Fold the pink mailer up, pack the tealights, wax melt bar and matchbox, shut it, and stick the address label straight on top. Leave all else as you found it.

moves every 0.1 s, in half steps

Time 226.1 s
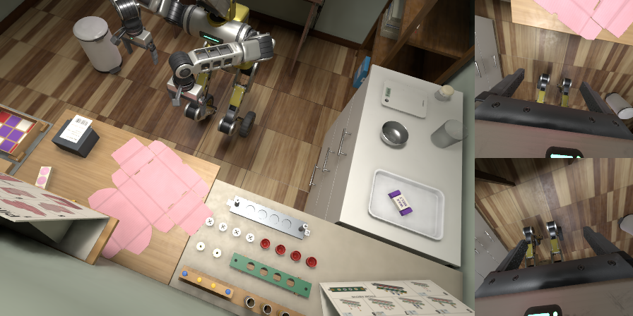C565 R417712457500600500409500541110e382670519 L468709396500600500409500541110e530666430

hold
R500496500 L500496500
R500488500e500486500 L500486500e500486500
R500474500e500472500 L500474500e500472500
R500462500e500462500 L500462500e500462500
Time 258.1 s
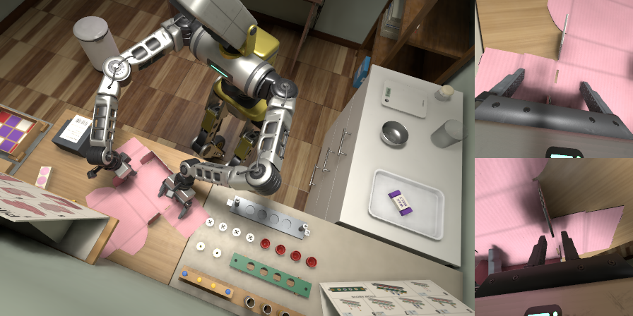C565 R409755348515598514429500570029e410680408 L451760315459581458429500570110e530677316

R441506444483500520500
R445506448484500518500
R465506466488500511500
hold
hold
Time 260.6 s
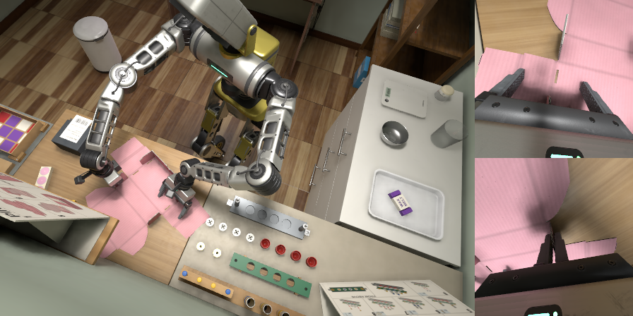C565 R398756338502600502429500570006e415683404 L451760315459581458429500570110e530677316

R498504496501500498497
hold
hold
hold
R496502500497500505500
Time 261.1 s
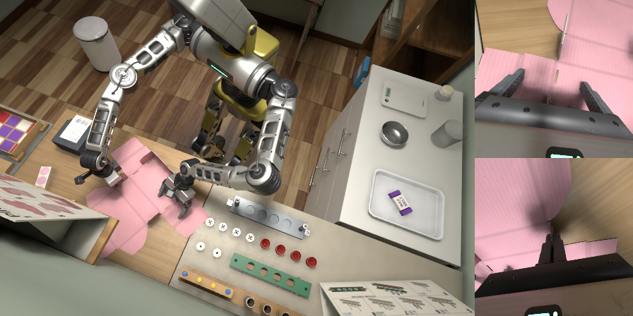C565 R399756338502600501429501570002e415683404 L451760315458581458429500570110e530677316

R498498499488500516500
R502496501482500521500e458446540 Le494518501
R504494500478500524500
R505492503473500528500
R509492508466500535500e473448542
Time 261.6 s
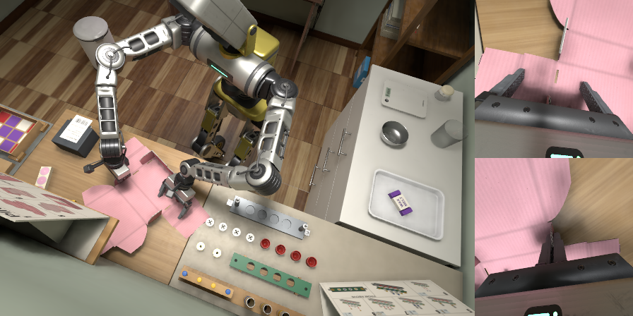C565 R400753339479596480429499571003e406671413 L451760315458581458429500570110e530677316

R513496513464498534500e474476538
R518502516469498530500e477500533
R523510519480500520500e484510521
R527518524493500507500e493510507
R534526529e497504505
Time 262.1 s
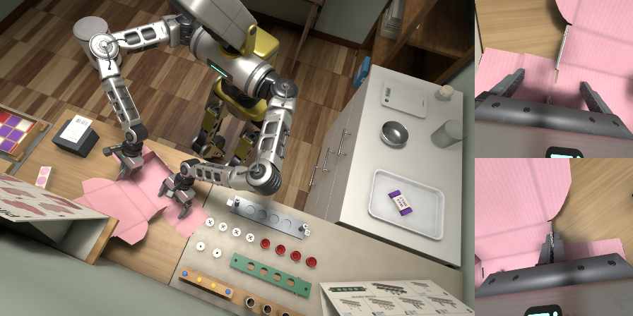C565 R404751343459581459430500571003e401667420 L451760315458581458430500571110e530677316

R537532531
R537538531
R537544531
R532546528
R530546524
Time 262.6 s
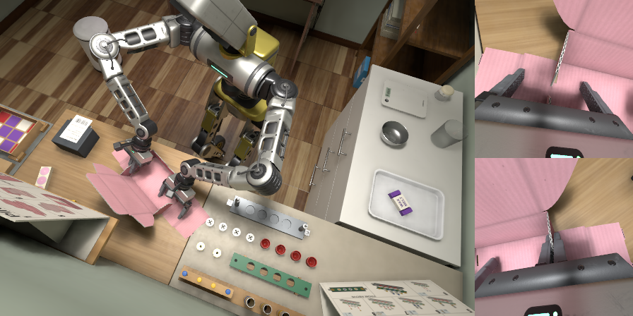C565 R410754349459581459430500571003e401668421 L451760315458580458430500571110e530677316

R523542517
R517538511
R512532508
hold
R506522502
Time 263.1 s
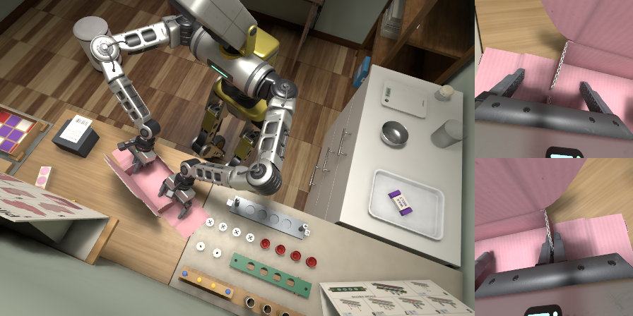C565 R412757351459582459429500571003e401670421 L451760315458580458430500571110e530677316

hold
hold
hold
hold
R504520500505498496490 L505534496505498496460
R506522502 L505530496505498496460
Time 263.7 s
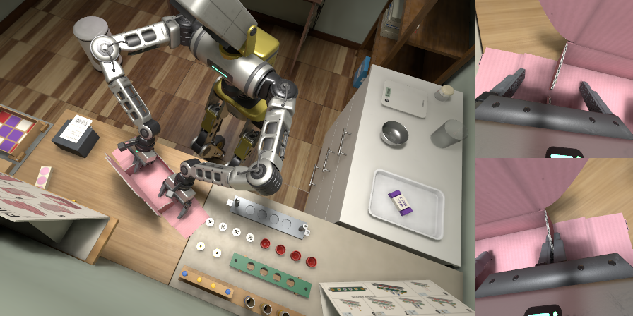C565 R412758351460582460429500571002e401670421 L451760315458581458430500571092e531677316

L503530499504498498460
L503530499502498497460
L503530502502498497460
L501530503503500499465
hold
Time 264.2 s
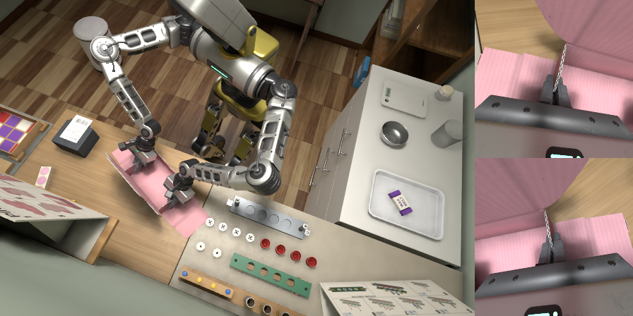C565 R412758351459582459429500570002e401670421 L450760315459581459429500571003e530677316

L509530496501498498500
L509534496
L509538496
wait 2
R502510501506500494514
R503494502 L509538496
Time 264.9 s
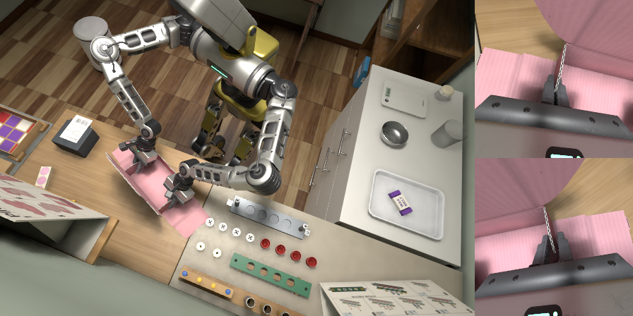C565 R413758352461583460429500570016e401671421 L450760315458581459430500571003e530677316

R508456510
R519432526505500496500
R510432544514502492500
R491444556524504489500
R464466567533504485500
